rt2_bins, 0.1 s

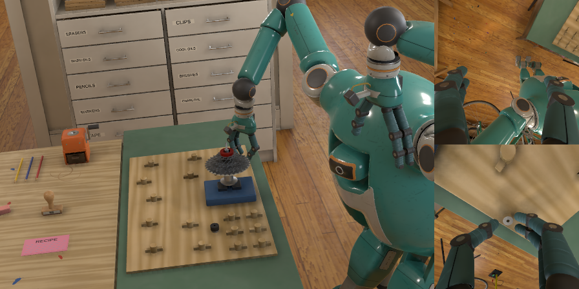R 210 -484 43, 2 -7 -100, 36 -93 8, 26, tips 0 -22 146, 12 21 146, -12 22 147. L 302 320 470, 0 0 -100, 0 -100 0, 126, tips 0 75 145, 12 -74 147, -12 -74 147. Base. Camera 1024 1226 1092, -34 -81 -47, -90 42 -7

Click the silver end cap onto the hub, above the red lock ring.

0 128 128 126 128 128 128 202 128 128 128 128 128 128 128 128 128 128 128 128 128 128 128 0 128 128 128 128 128 128 128 128 128 128 128 128
